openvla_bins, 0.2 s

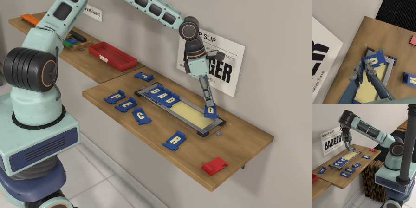R 197 -14 1242, 31 85 44, -15 50 -85, 9. Base. Camera 752, 6 -83 -56

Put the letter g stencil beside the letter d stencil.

103 115 144 122 169 156 0 128 128 128
